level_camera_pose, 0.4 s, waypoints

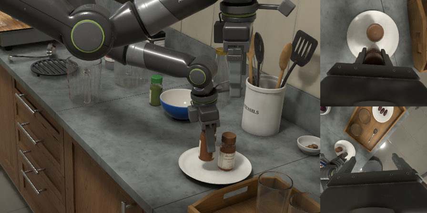R 170 380 964, 10 99 -2, -22 0 -98, 110. L 162 678 1248, 17 99 2, 13 0 -99, 42. Camera 764, 2 42 91, 100 -5 0
R542595491510599498478500402110 L540669562517599502513500401042

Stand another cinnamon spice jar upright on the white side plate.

L540670562517598502513500401032
